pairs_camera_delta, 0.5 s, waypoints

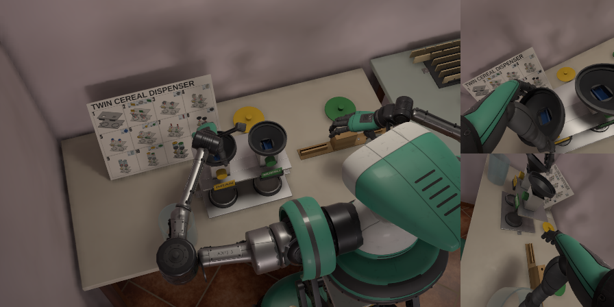R 398 -39 1741, 3 52 86, -95 -25 19, 96, tips 15 -30 113, 22 123 113, 4 124 115, -13 124 110, -29 118 91. L -36 -23 1663, 25 48 84, 33 78 -54, 96, tips 15 19 120, 21 -110 122, 4 -111 123, -12 -108 121, -28 -101 104. Base. Camera 2464, -2 -50 -86

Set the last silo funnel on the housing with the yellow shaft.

R: position x=+0 y=+0 z=+0 thumb thumb_x=+0 thumb_y=+0 thumb_z=+0 index index_x=+0 index_y=+0 index_z=+0 middle middle_x=+0 middle_y=+0 middle_z=+0 ring ring_x=+0 ring_y=-1 ring_z=+0 little little_x=+0 little_y=+1 little_z=-1 | L: position x=-1 y=+3 z=+7 rotation rx=+1.2 ry=-2.4 rz=+0.9 thumb thumb_x=-2 thumb_y=-14 thumb_z=+3 index index_x=-3 index_y=+12 index_z=+4 middle middle_x=+2 middle_y=+7 middle_z=+1 ring ring_x=+1 ring_y=+8 ring_z=+2 | base forward=+0 left=+0 turn_left=+0.0
